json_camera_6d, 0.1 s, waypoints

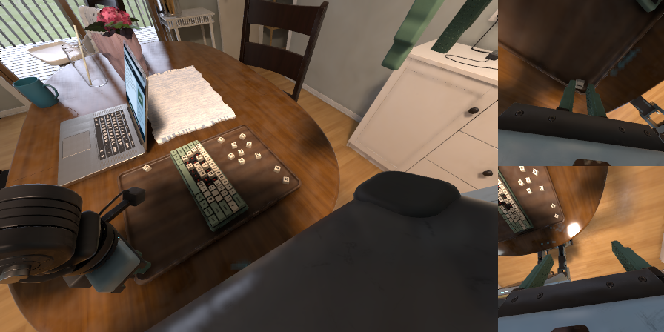R 238 -160 228, 0 61 79, 88 -38 29, 110. L -221 192 333, 0 61 79, 82 46 -35, 21. Base. Camera 428, 0 -61 -79
{"right": {"position": [0.238, -0.160, 0.228], "rotation": [-0.483, -0.695, 0.534, 0.876, -0.383, 0.294], "gripper": 0.110}, "left": {"position": [-0.221, 0.192, 0.333], "rotation": [0.575, -0.646, 0.502, 0.818, 0.457, -0.349], "gripper": 0.021}, "base": [0.000, 0.000, 0.000]}

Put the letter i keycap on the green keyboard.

{"right": {"position": [0.238, -0.160, 0.228], "rotation": [-0.483, -0.695, 0.534, 0.876, -0.382, 0.294], "gripper": 0.110}, "left": {"position": [-0.222, 0.193, 0.336], "rotation": [0.568, -0.648, 0.507, 0.823, 0.451, -0.346], "gripper": 0.021}, "base": [0.000, 0.000, 0.001]}
